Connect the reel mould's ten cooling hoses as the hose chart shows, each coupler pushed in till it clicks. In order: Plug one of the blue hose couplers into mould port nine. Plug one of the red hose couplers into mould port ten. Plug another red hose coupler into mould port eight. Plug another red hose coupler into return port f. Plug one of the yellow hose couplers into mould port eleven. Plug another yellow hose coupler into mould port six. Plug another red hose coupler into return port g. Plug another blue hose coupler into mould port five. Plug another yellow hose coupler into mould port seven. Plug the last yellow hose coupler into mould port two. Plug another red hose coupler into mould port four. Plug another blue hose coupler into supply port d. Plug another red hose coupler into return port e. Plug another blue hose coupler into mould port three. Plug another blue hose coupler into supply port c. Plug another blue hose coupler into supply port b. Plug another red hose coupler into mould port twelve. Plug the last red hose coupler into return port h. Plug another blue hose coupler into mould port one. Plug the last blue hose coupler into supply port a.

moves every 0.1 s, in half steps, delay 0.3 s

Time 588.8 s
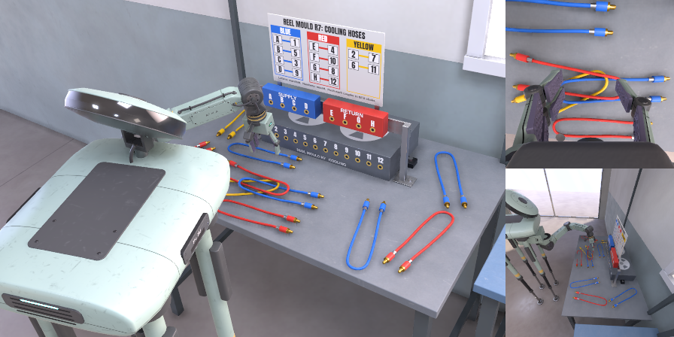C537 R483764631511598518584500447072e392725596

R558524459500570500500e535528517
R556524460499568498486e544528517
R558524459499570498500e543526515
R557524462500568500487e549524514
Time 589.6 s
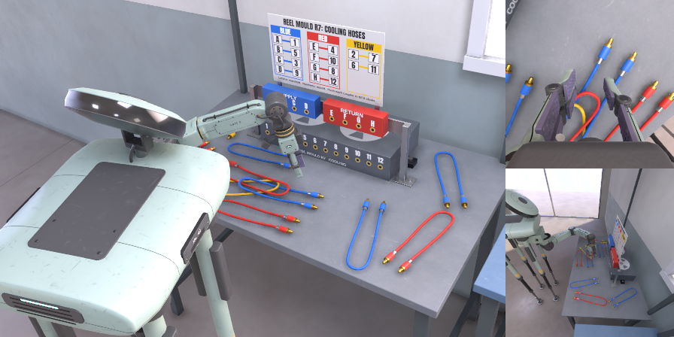C537 R508775614521598499496500400038e408736603

R514506489500518500500
hold
hold
hold
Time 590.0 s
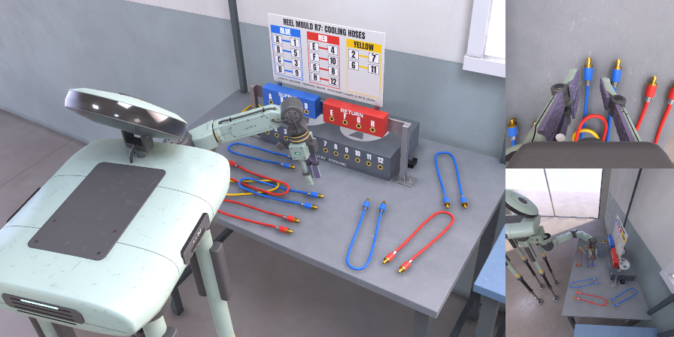C537 R517779607519598491459500409030e418739605

R496520506
R494542510
R492556511
R493556508502500499500
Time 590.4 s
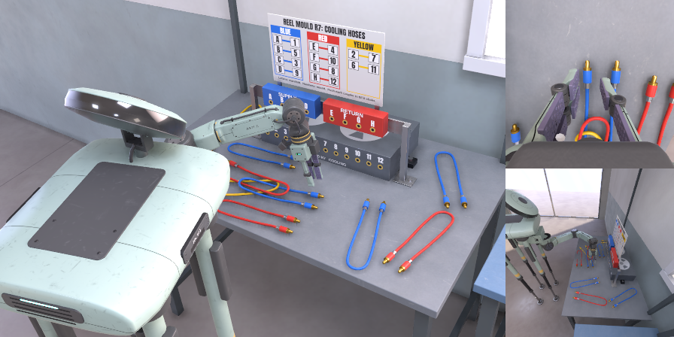C537 R518779607518598491457500410030e419739605

R496548506e490522498
R497538504e497512499
R500522500
hold
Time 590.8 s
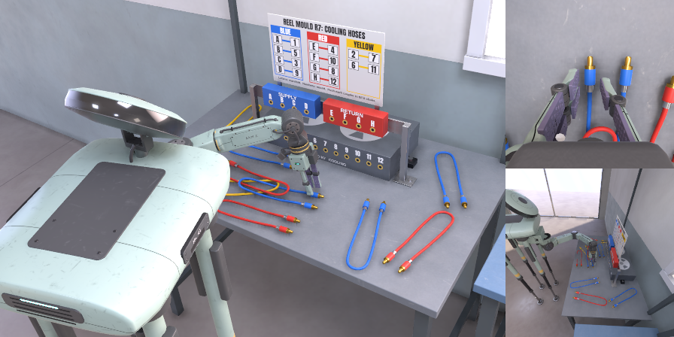C537 R516791608519598491457500410030e417746605

hold
R500502500500500500470
hold
hold
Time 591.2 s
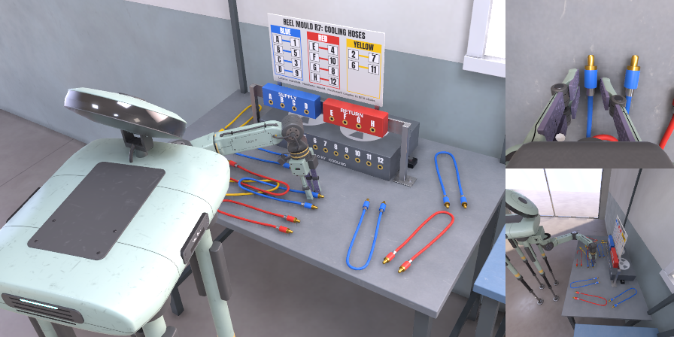C537 R516795609519598492457501410030e416747604

hold
hold
hold
hold
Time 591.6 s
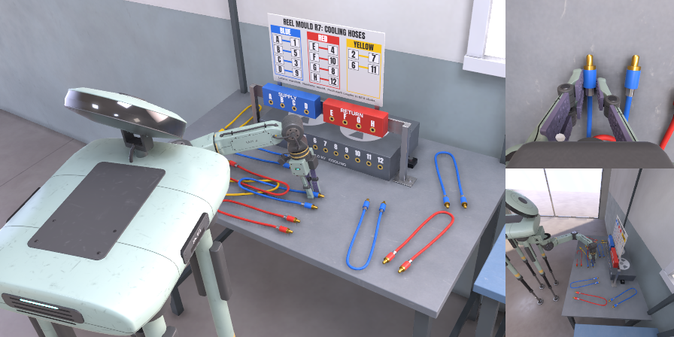C537 R516795609519598492457501410018e416747604

hold
R500498500
R500482500
R500462500
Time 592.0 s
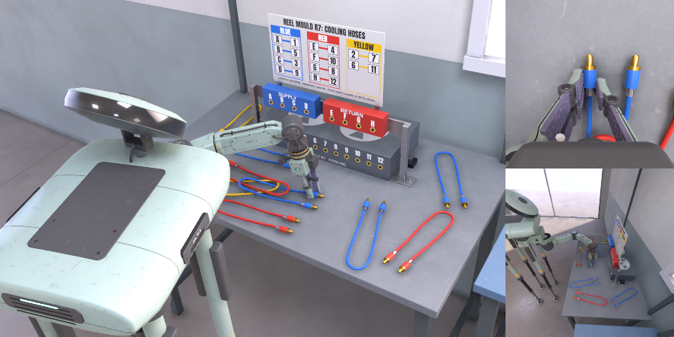C537 R516795609519598492457501410017e416747604

R500442500
R500432500
R500436500e512462501
R500452500e509466500
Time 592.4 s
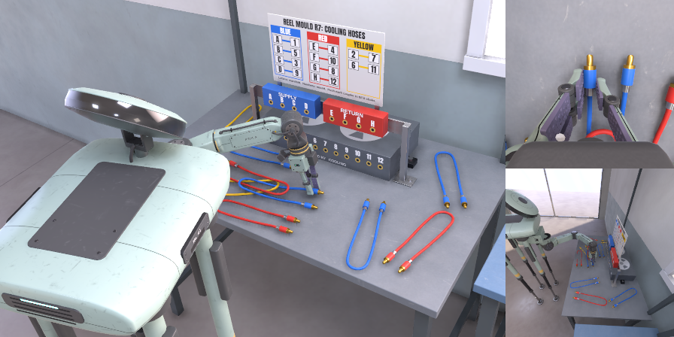C537 R516790609519598492457501410017e416746605

R500474500
hold
hold
hold
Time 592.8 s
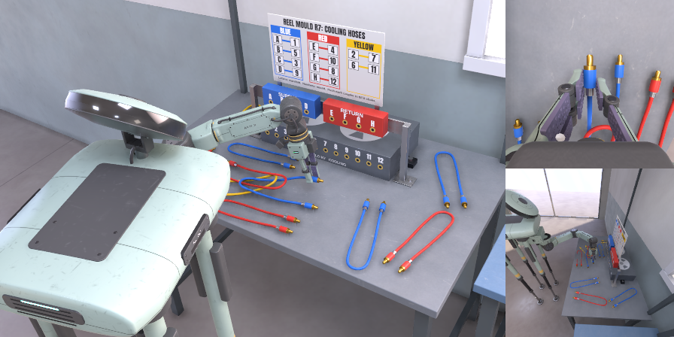C537 R516778609519598492457501410017e417739605

hold
hold
hold
hold
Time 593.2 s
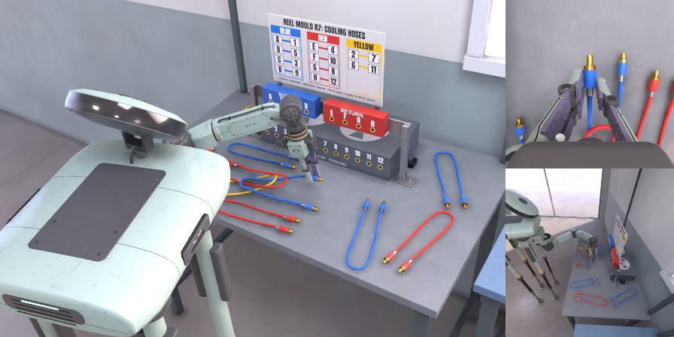C537 R516777609519598492457501410017e417738605

hold
R493478495501496502500
R484454490501492502500
R473426482498486501500
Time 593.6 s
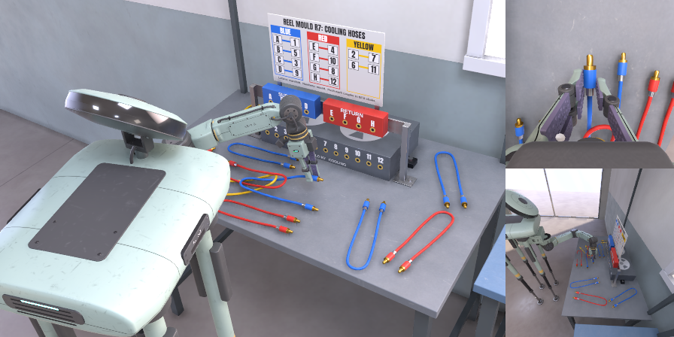C537 R516778609519598492457501410017e417738605

R466404476498480501500e476450492
R463392473498476501500e472436487
R462390472498476501500e474432484
R462388472498476501500e480434481
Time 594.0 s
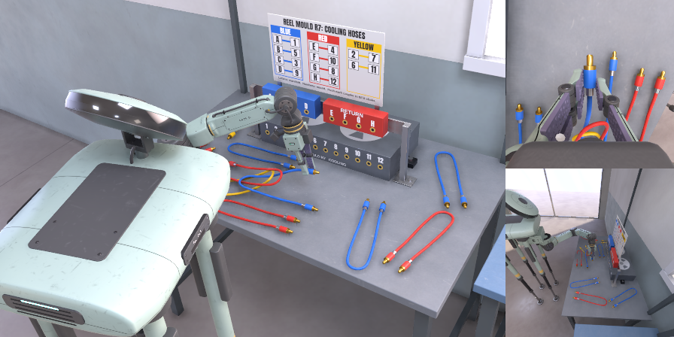C537 R512766606519598493464500407017e415734604

R463390473499478503500e483436479
R463388473499478503500e484434477
R463390473498476501500e485434474
R465390473500476500500e485434469
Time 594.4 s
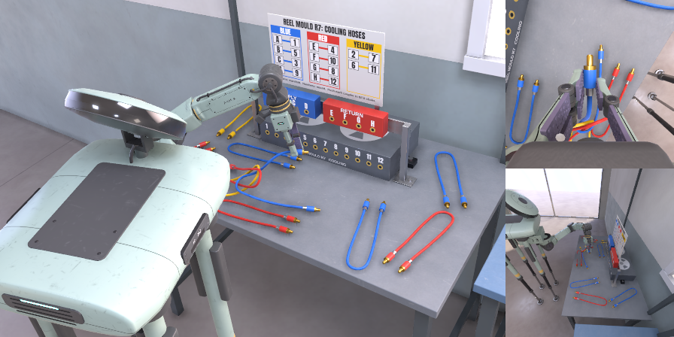C537 R504742600521598496482500402017e409720601

R465390473501476502500e490432465
R465390473499478503500e495432462
R469394477498476501500e499434461
R490406494500470500500e513436463
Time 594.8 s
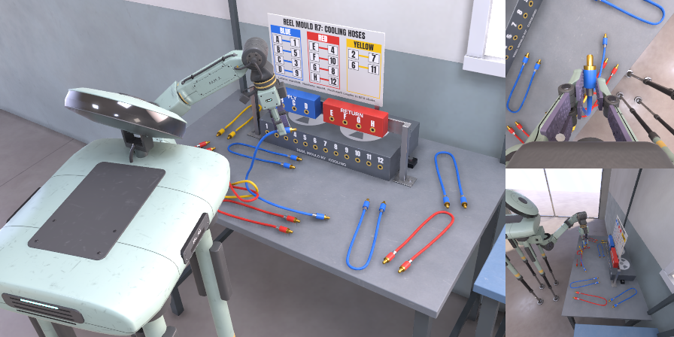C537 R496718594521598500500500400017e405706595

R517434512501464502500e531448472
R543502530499466503500e533480495
R556564542500472500500e524510513
R557594546500476500500e525544534
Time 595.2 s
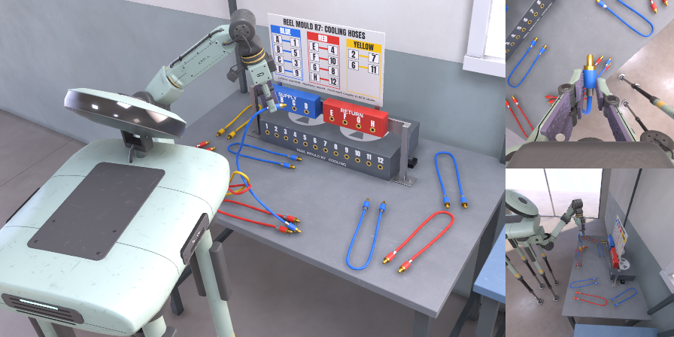C537 R491696591521598504520500402017e405692587

R555602540502476499500e529556542
R556604538502476499500e525548534
R553602537500476500500e523536525
R554602538500476500500e528534522
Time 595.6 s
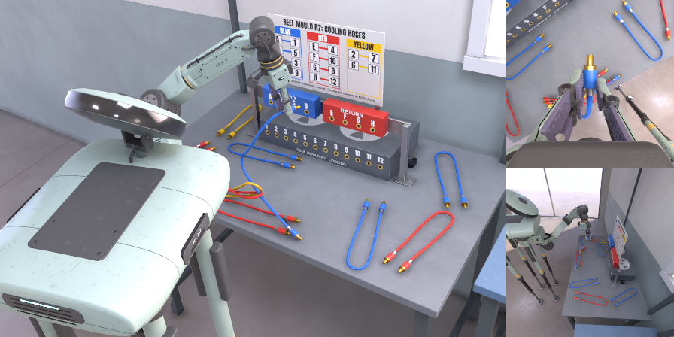C537 R503709600518598508541499409017e413692589

R555602540502476499500e530536521
R557604539502476499500e536536520
R555602536502478499500e540536518
R554604534500476500500e542540518
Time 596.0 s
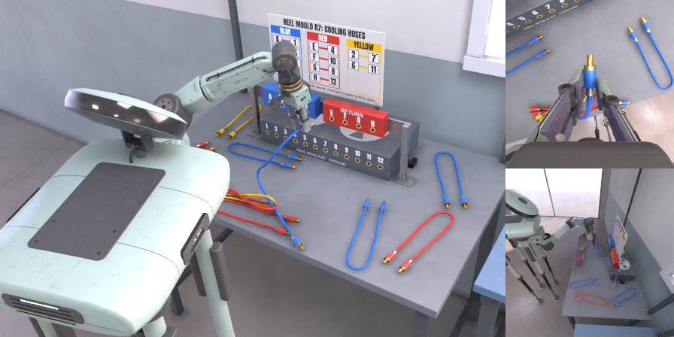C537 R515731608516598511557500418017e419701595

R551606531499476498500e541542516
R549610528501478497500e541548516
R546612527502480499500e542550513
R543604528502486499500e543548510
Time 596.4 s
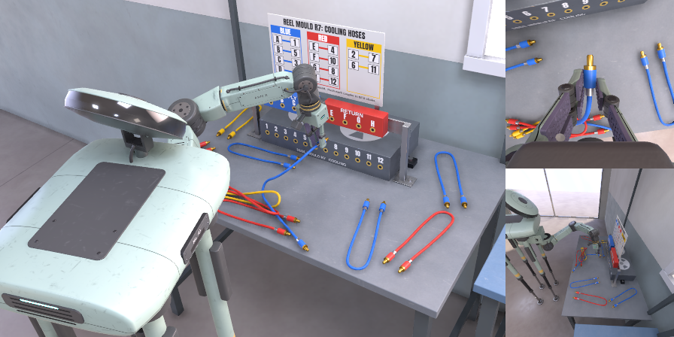C537 R526753616514598514571500430017e428709599

R539596530500492500500e539548508
R529576528e529542506
R520554524e517530503
R511528513
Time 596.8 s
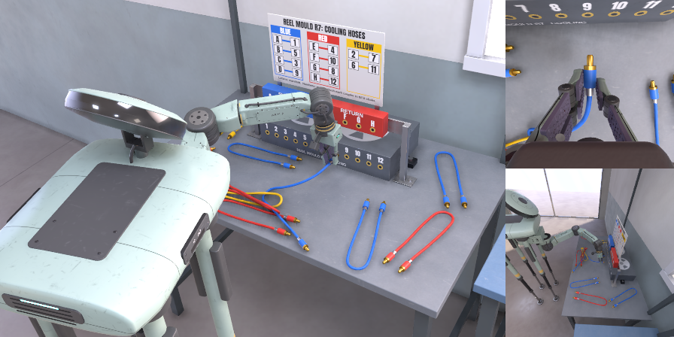C537 R536775622512598516579500439017e437719601

hold
hold
hold
hold
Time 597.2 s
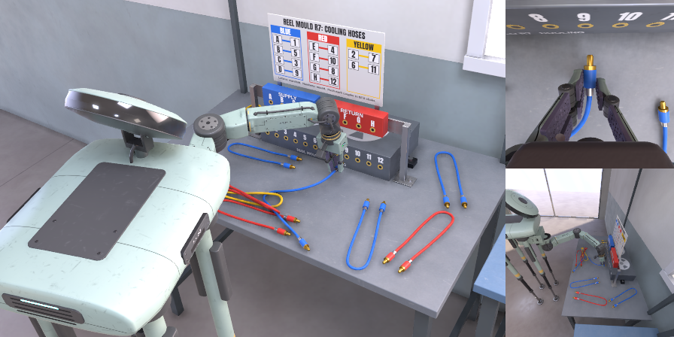C537 R539785626512598516580500440017e443725602

hold
hold
hold
hold
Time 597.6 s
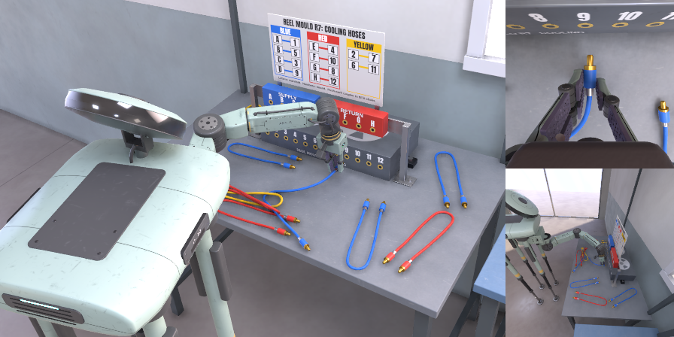C537 R539785626512598516580500440017e443725602

hold
hold
hold
hold
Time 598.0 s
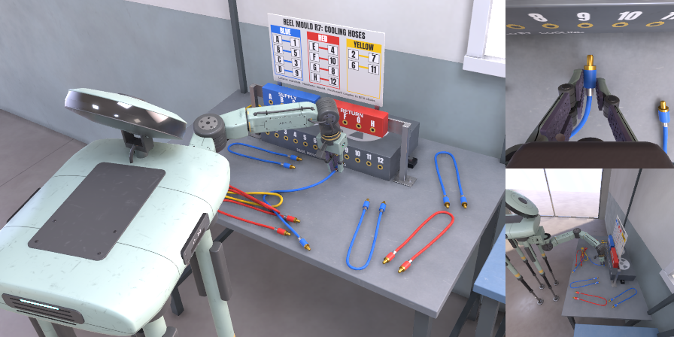C537 R539785626512598516580500440017e443725602

hold
hold
hold
hold
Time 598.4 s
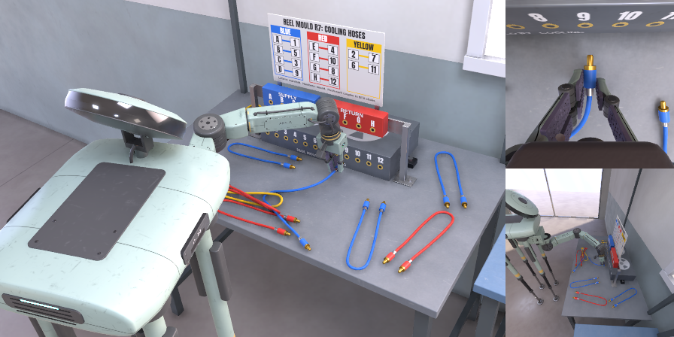C537 R539785626512598516580500440017e443725602

R506500513502498499500
R512500525502496499500
R514500529
R515500526502498499500
R513500523
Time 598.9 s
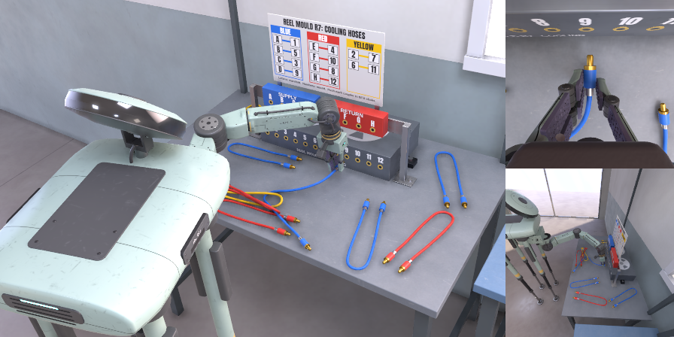C537 R540785628512598517580500440017e443726602

R511500519
R514498520501498497500
R515498522503498496500
R516498523505500497500
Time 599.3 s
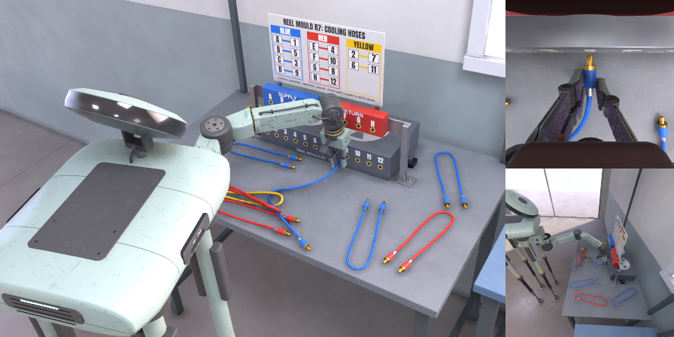C537 R543785634512598517581500441017e447727601

R519498526507500497500
R516498523
hold
hold
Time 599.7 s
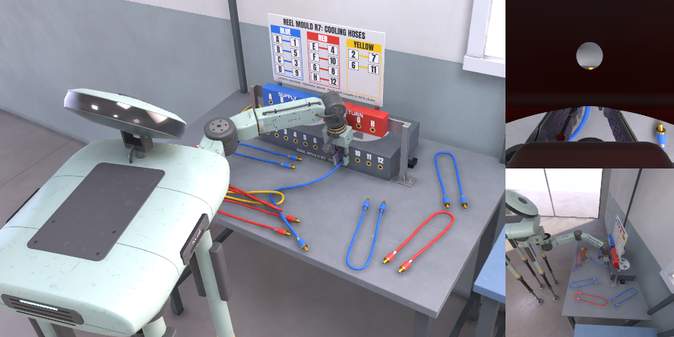C537 R545785637512598517581500441017e451728601

R507500510505500496500e496490500
R501500502501500497513
R500500500
hold
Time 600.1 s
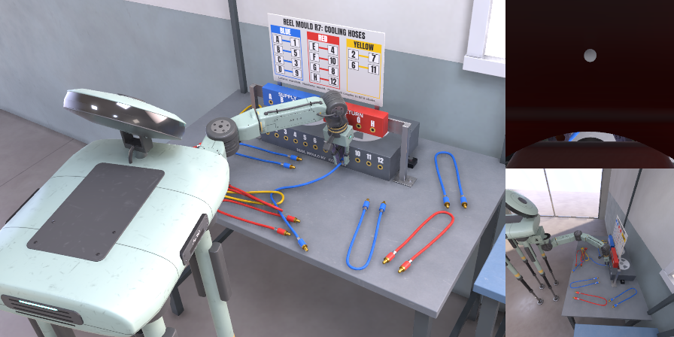C537 R546785637512598517581500442017e452729600

R499500498
hold
R500500500500500500500
R500496500
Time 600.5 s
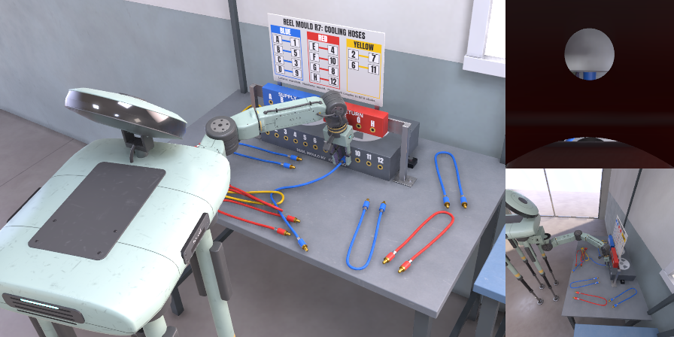C537 R546785637512598517581500442030e452727601

R499478498
R492462497500496500500
R462458485500484500500
R430466469500472500500
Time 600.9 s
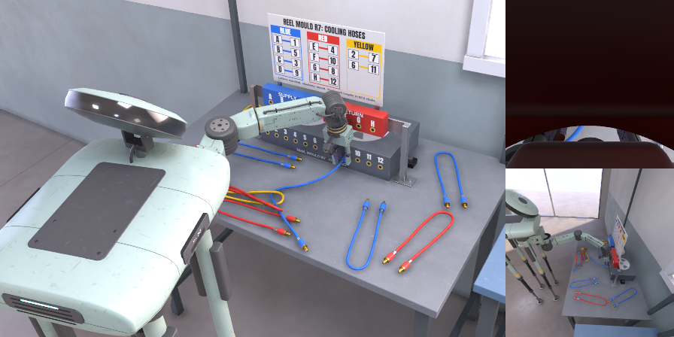C537 R546784637513598517581500442030e451727601

R408480462500464500500e408466507
R397494456498460501500e403468502
R392504456498458501500e403472498
R390506455498456501500e405476492
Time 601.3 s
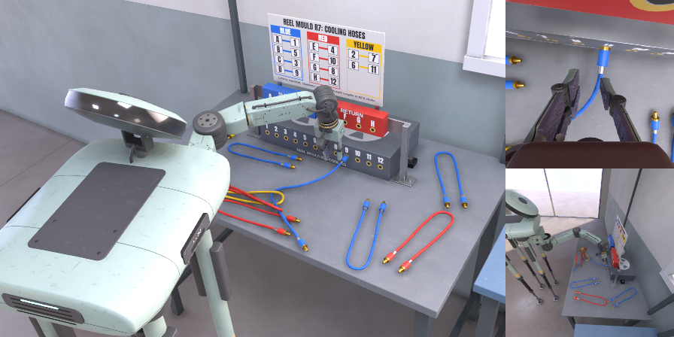C537 R535776632510598519589500454030e443722601

R393506454498456501500e412478487
R391506453498456501500e412480483
R393508454498458501500e413488480
R392510455496456502500e414514483
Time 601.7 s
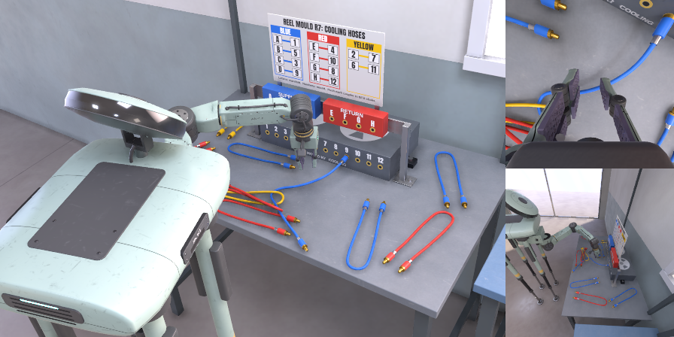C537 R512777623504597522599499484030e422716601

R394508460496458502500e417520480
R396508468498458501500e417506471
R407508491498464501500e427498468
R419506517498470501500
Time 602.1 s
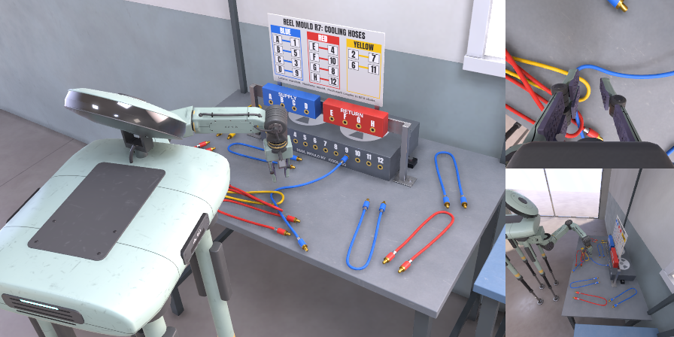C537 R489778614498598522599499516030e403715597

R427506533499474503500
R431506540499478503500
R434506543498480501500
R434506543500478500500e461502474
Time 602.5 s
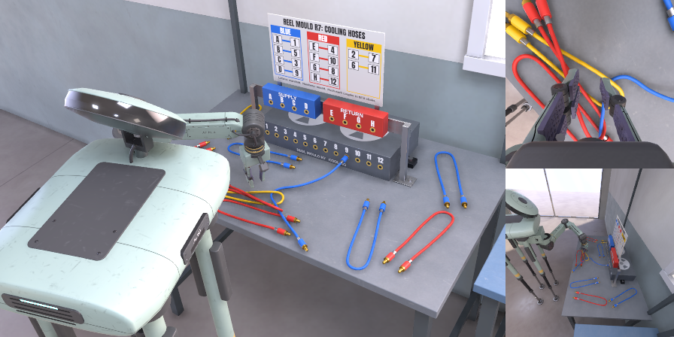C537 R470779614493598520592499540030e386716591

R437504539500478500500e466498474
R437504539501480502500e469500477
R446504535501482502500e476504483
R458504527500486500500e482504486
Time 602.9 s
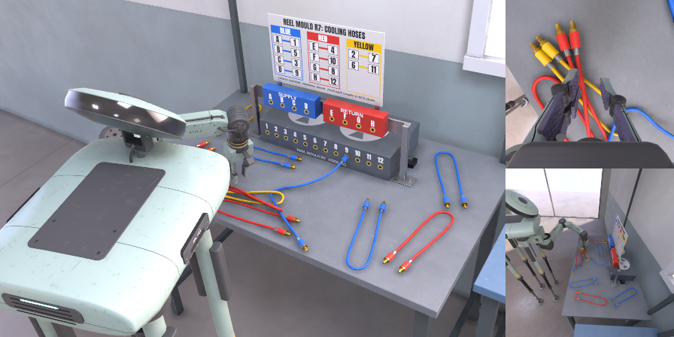C537 R456781623489598518584499554030e377717586

R477502516500492500500
R492500506
hold
hold
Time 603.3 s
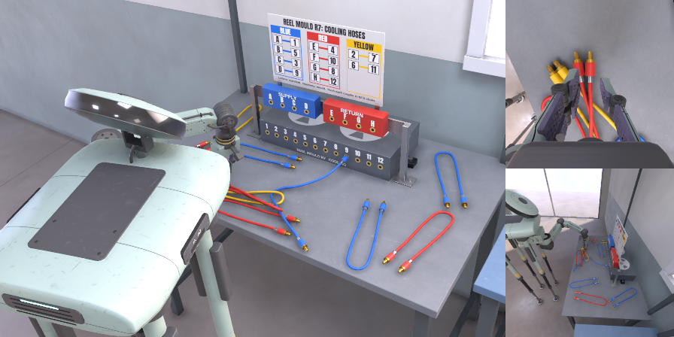C537 R445781630487598516577500564030e371718582

R485506525
R470512552
R462524565
R465534561
R477544540e501518506
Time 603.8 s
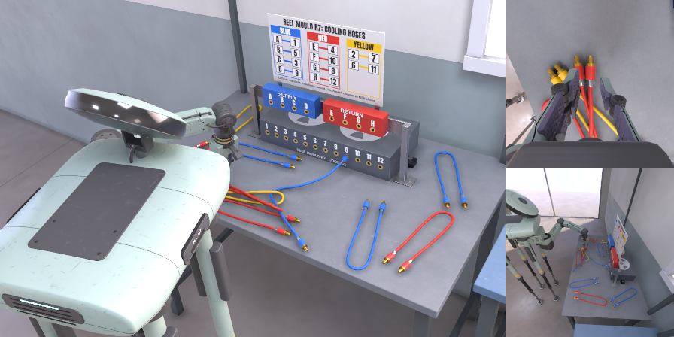C537 R444782632487598517577500564030e371719582

R488550517e501520506
R500538500
R508520489
R513506485
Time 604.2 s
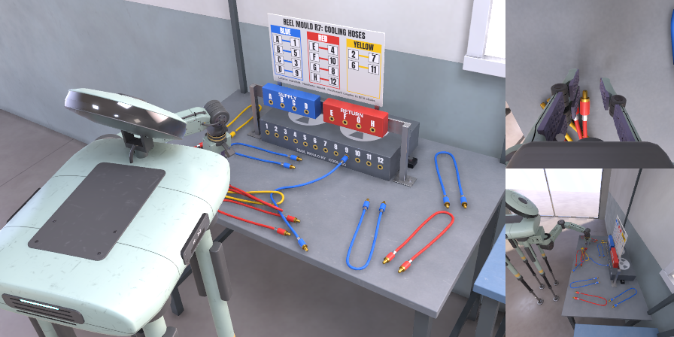C537 R437789644487598516577500564030e370724583

R514502487500502500500
R516500497500506500500
R519500507500508500500
R522500514500510500500
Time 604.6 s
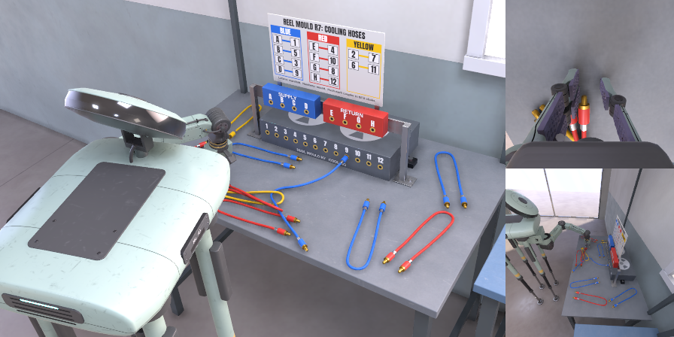C537 R438794643487598516577500564030e370726584

R524500517500512500500
R520500515500512500500
R516498510500510500500
R506488504
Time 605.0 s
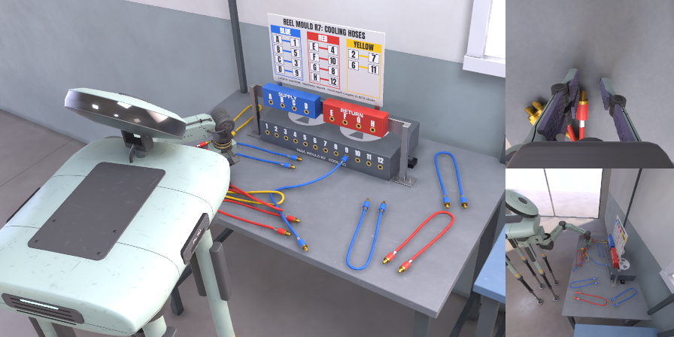C537 R442794643487598517580500559030e373727586

R497478499e497484495
R491466495e496476491
R495460489e495474489
R508460474
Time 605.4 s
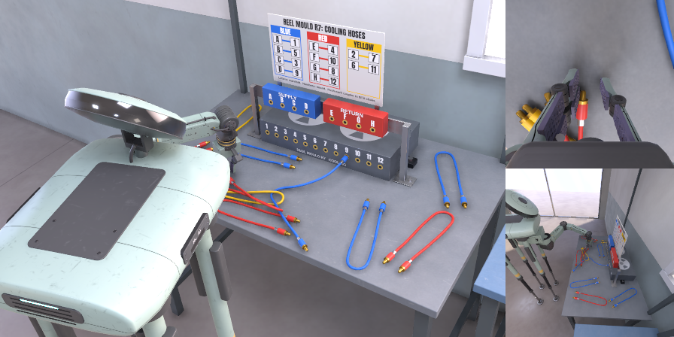C537 R445793646489598518584500554030e375727588

R519464457
R528472451
R527480454
R516492473
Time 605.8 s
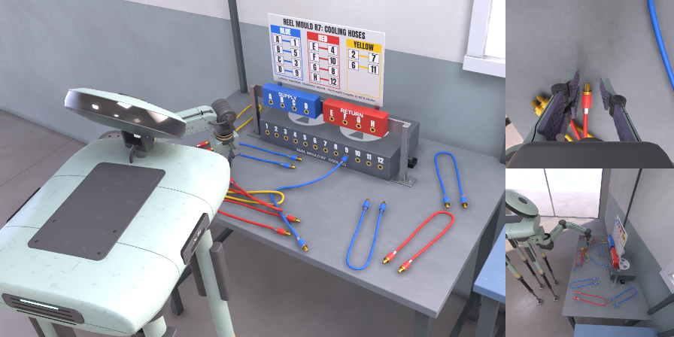C537 R445786643489598518584500554030e374722585

R505498491
hold
R500500500
R500504500500500500497
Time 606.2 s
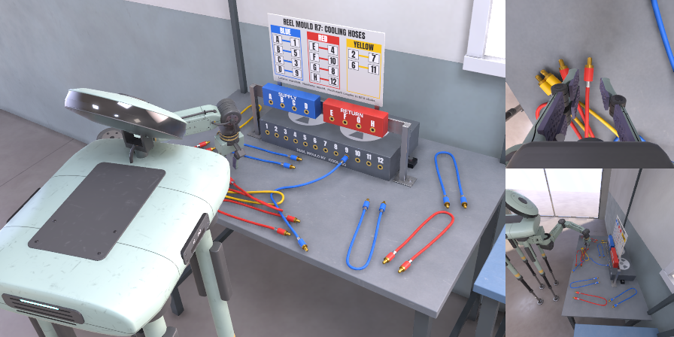C537 R449781634489598518584500554030e374719585

R500518500496504497497
R499536498490508494500
R499548498488508494500e493530503
R499550498491506495500e495526503
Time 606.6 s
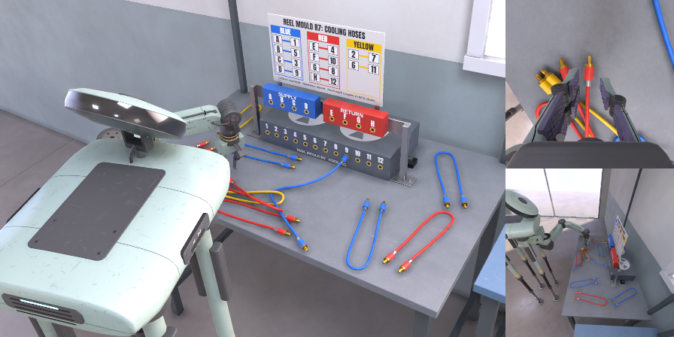C537 R450782634489598518585500553028e374719585

R502542499496504497500
R500532500499502498500
R500518500
hold
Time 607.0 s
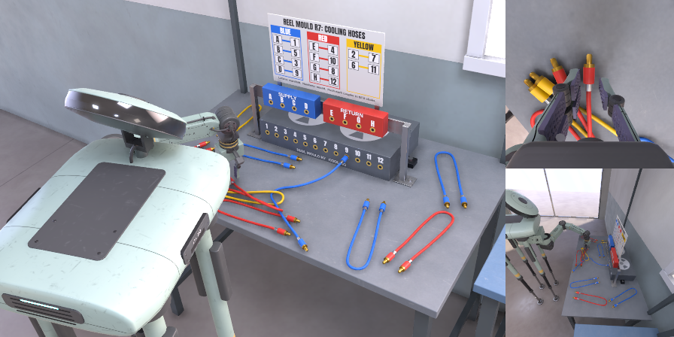C537 R449792633493599511587500549027e373725586

hold
R500500500500500500492
hold
R499500498
hold
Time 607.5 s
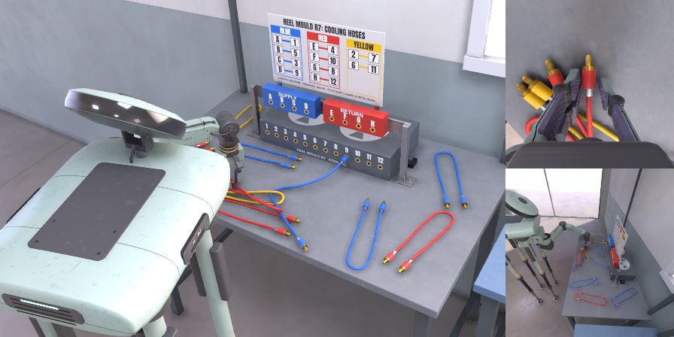C537 R449795633494599511587500548027e373728586

hold
R500500500500500500493
hold
R500500500500500500493
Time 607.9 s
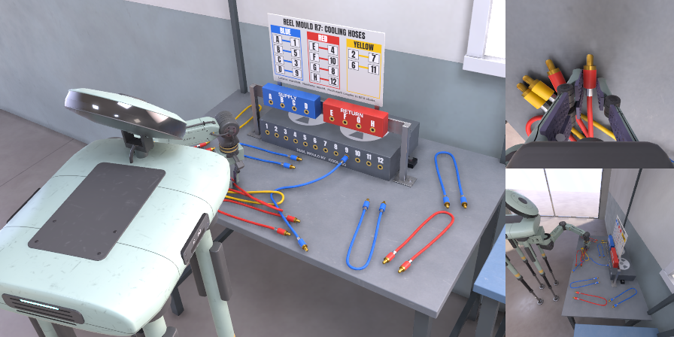C537 R449795633494599511588500548019e372728586

hold
hold
hold
R500500500500500500490
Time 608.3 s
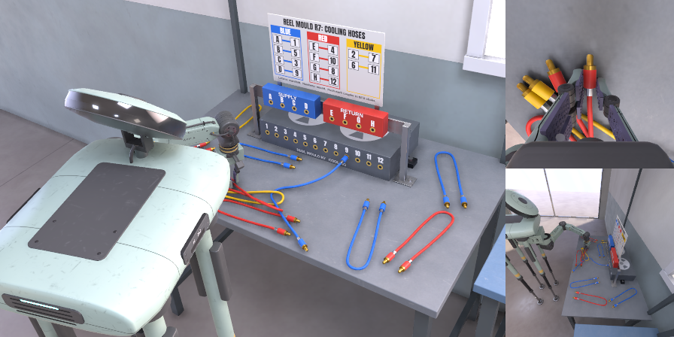C537 R449795633494599511588500548017e372728586

hold
R500496500
R500482500
R500464500
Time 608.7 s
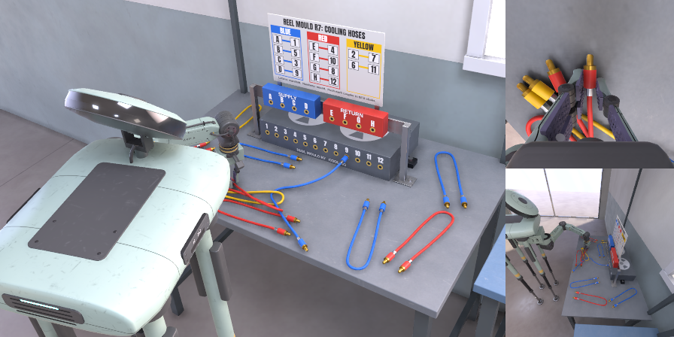C537 R449795633494599511588500548017e372728586

R498444501
R500432500e504464494
R500436500e504466494
R500454500e505474496
